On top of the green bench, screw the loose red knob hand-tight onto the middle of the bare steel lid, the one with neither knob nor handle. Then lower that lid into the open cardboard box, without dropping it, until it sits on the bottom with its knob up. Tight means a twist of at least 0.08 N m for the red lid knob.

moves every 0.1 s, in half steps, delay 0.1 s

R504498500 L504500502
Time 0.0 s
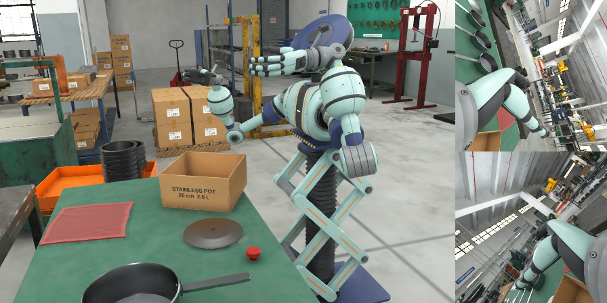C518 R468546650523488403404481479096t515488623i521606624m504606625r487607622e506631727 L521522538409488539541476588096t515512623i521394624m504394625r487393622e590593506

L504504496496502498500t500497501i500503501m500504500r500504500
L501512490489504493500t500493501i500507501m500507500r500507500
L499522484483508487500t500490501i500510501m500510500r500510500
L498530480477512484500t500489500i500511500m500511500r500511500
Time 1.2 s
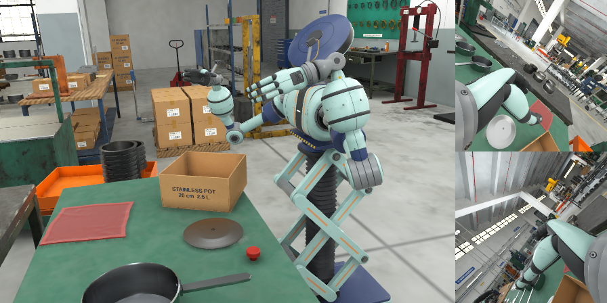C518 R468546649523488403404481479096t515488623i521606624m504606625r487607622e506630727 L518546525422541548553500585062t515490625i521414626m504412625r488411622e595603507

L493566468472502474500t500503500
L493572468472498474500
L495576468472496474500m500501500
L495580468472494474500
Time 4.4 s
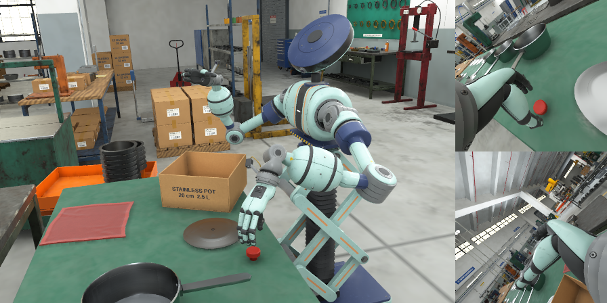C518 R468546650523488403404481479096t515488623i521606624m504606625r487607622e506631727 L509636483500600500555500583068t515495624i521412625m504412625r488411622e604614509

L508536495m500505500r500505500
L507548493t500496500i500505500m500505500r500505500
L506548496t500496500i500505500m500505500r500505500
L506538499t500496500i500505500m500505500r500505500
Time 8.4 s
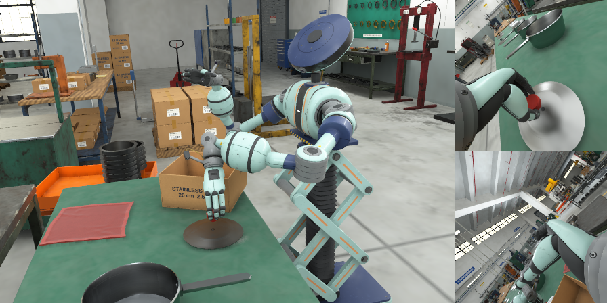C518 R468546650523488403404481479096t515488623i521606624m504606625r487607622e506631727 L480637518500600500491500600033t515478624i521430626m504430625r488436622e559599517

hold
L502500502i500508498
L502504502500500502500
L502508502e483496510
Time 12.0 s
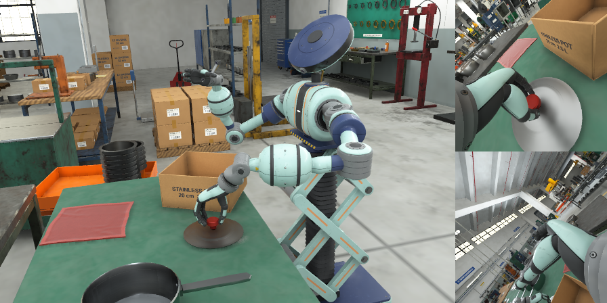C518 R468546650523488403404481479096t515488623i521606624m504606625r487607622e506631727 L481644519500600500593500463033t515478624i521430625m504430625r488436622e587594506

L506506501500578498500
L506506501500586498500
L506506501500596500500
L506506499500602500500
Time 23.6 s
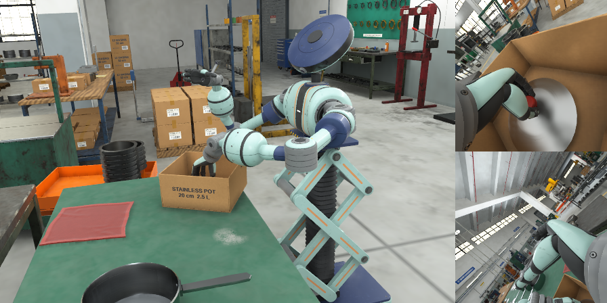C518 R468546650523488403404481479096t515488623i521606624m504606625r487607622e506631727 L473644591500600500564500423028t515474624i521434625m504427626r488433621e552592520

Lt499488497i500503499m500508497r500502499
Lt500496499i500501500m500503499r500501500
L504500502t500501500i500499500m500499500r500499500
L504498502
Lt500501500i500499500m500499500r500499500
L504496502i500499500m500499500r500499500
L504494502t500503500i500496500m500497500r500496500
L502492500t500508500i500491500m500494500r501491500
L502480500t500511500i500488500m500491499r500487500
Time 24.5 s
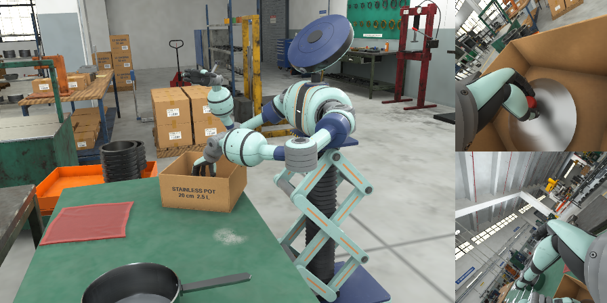C518 R468546649523488403404481479096t515488623i521606624m504606625r487607622e506631727 L473643591500600500564500423033t515476624i521432625m504425626r487430622e552592520

L504462502t500512500i500487500m500490499r500487500
L504440502t500512500i500488500m500490499r500488500e485474509
L502422502t500510500i500490500m500492500r500492500
L502404502m500496500r500495500
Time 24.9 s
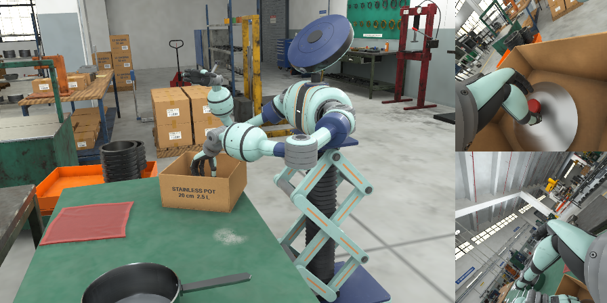C518 R468546649523488403404481479096t515488623i521606624m504606625r487607622e506631727 L473636591500600500564500423059t515489624i521417625m504413625r488415622e552589520

L506396501m500499500
L514396501502496504500m500501500
L524400500509494509500e508468497
L542420498515490515500
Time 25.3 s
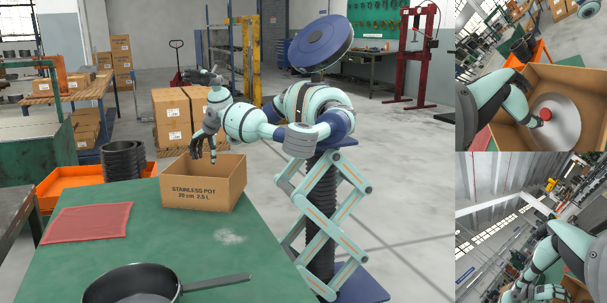C518 R468546650523488403404481479096t515488623i521606624m504606625r487607622e506631727 L474615591499600501565501424070t515496624i521411625m504410625r488410622e553580520

L558440497520486522500
L564460495522486524500
L562468497522486524500
L560474499522486524500
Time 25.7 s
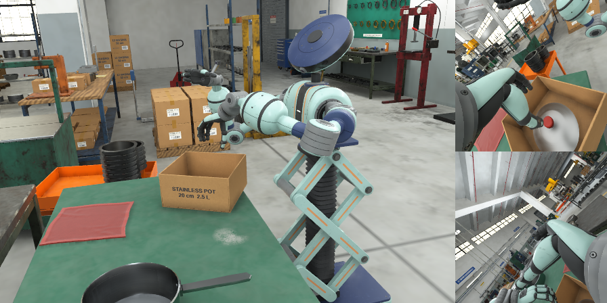C518 R468546649523488403404481479096t515488623i521606624m504606625r487607622e506631727 L483601591483598513569521431070t515496624i521411625m504410625r488410622e567578513

L560478499524486524500
L558480499522486522500
L552482500518488519500
L538488501513492515500
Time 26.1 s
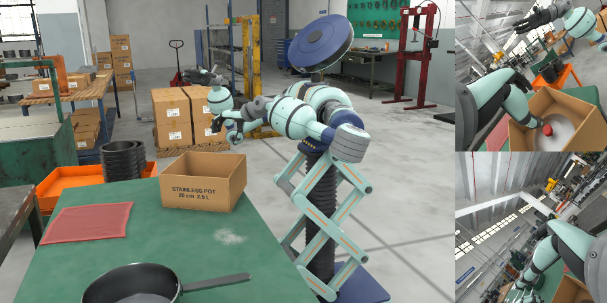C518 R468546649523488403404481479096t515488623i521606624m504606625r487607622e506631727 L495595591464589526570545445070t515496624i521411625m504410625r488410622e586582506

L526492500511496509500
L514496501506498503500
hold
hold
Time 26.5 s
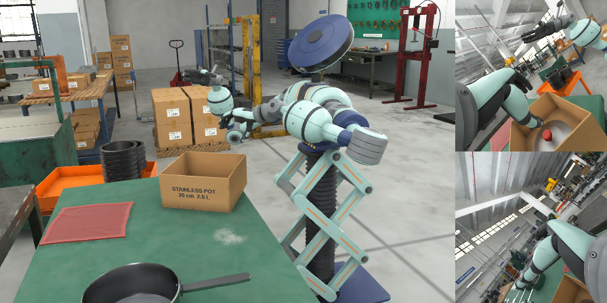C518 R468546649523488403404481479096t515488623i521606624m504606625r487607622e506631727 L501593591456584531569554452070t515496624i521411625m504410625r488410622e595583505

hold
hold
hold
hold
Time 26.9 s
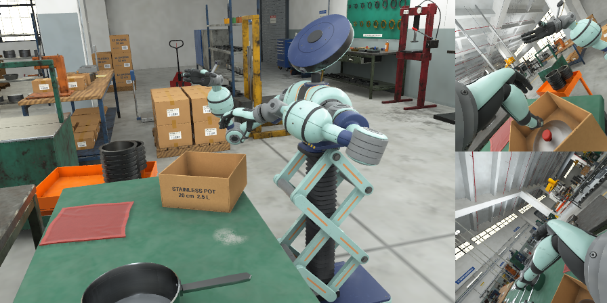C518 R468546649523488403404481479096t515488623i521606624m504606625r487607622e506631727 L501593591456584531569554452070t515496624i521411625m504410625r488410622e595583505

hold
hold
hold
hold
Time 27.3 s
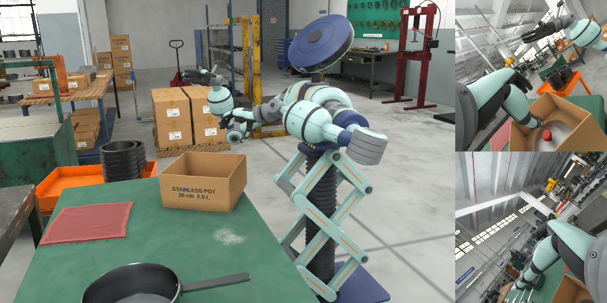C518 R468546649523488403404481479096t515488623i521606624m504606625r487607622e506631727 L501593591456584531569554452070t515496624i521411625m504410625r488410622e595583505

done
